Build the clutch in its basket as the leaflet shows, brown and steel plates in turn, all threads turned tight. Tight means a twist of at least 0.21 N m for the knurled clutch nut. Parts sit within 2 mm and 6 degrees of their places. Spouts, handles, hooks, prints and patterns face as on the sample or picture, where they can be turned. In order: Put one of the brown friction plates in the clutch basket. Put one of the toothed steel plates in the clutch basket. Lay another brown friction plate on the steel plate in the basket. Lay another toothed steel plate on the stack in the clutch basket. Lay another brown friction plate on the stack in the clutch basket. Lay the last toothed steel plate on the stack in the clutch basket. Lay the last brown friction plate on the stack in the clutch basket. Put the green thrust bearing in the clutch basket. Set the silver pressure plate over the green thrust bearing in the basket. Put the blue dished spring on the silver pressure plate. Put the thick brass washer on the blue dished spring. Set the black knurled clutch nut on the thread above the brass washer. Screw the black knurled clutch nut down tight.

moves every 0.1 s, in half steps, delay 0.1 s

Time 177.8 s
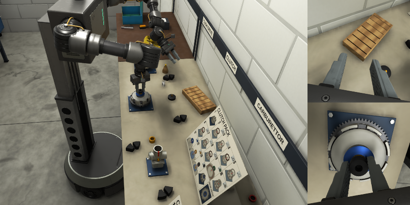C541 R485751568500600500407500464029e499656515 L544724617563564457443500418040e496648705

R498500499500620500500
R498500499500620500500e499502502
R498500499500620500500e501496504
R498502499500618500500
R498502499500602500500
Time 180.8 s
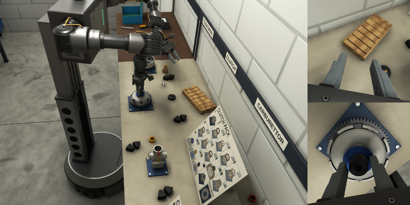C541 R485751568500600500466500406038e500645522 L543724617563564457443500418040e496648705

R501500498500380500500e500502500
R500500500500380500500
R500500500500378500500e501498498
R500498500500378500500e501498498
R500500500500380500500
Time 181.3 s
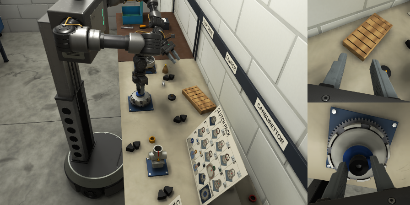C541 R485751568500600500562500422038e500644522 L544724617563564457443500418040e496648705

R500500500500380500500e500508494
R500498500500378500500
R498500499500378500500e501500498
R500502500500378500500e501502498
R500500500500380500500
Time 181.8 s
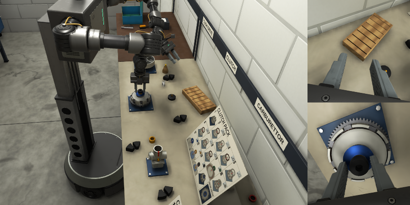C541 R485751568500600500599500511038e500644522 L543725617563564457443500418040e496648705

R500500500500380500500e501498498
R498500499500378500500e500500500
R498500499500382500500
R501498498500396500500
R500498500500418500500
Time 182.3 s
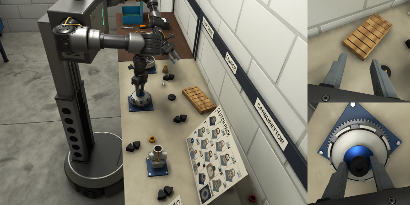C541 R485751568500600500545500590038e500644522 L543724617563564457443500418040e496648705

R500500500499452502500
R500500500500480500500
R501500498500496500500
R498500499500500500481
R500500500
